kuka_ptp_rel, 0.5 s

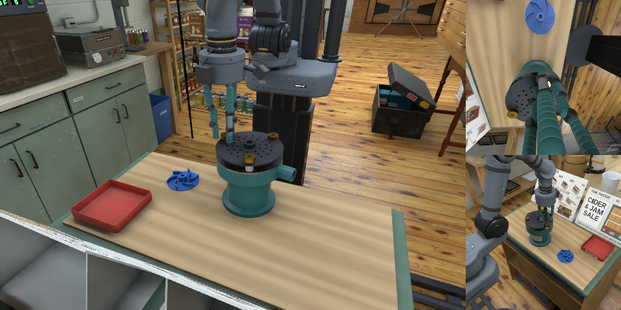R joints -4 9 15 121 -13 51 26, 510 -9 1013, 0 0 -100, -70 -72 0, 33. Torso joints 807. Base. Camera 1078 255 1334, -78 -34 -52, -38 92 -2

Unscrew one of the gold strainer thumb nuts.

PTP_REL {A1 -6.38, A2 9.93, A3 0.92, A4 -1.36, A5 0.05, A6 0.69, A7 41.38}
